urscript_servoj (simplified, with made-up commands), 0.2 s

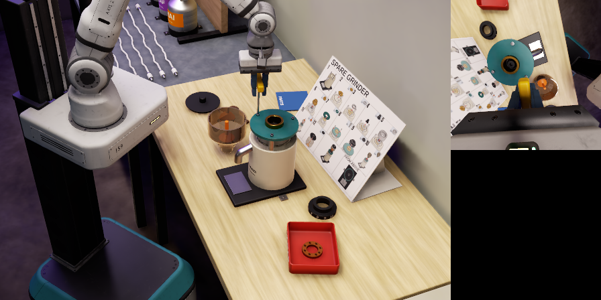R joints -36 18 116 0 46 87, 429 266 298, 0 0 -100, -78 -63 0, 16. Torso joints 574. Base. Camera 1201 -1017 1343, -43 63 -64, 82 57 0
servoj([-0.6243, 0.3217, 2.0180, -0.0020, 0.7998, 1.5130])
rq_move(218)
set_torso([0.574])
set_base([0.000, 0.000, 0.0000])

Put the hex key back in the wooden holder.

servoj([-0.6246, 0.3137, 2.0189, -0.0027, 0.8023, 1.4861])
rq_move(255)
set_base([0.000, 0.000, 0.0005])
